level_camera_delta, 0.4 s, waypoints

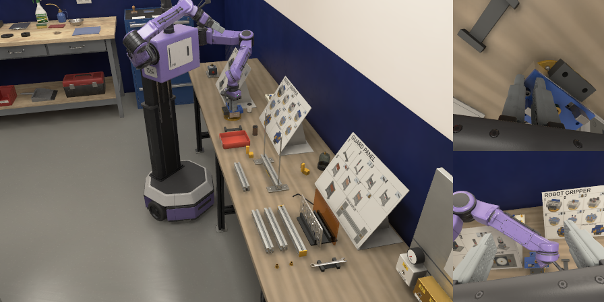R -49 579 2099, 79 57 23, 28 0 -96, 94. L 22 1053 2087, 0 100 0, -64 0 77, 15. Base. Camera 1138, -1 54 84, 100 2 0

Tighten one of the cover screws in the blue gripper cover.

R500500500 L510500497500366500500 B500500500
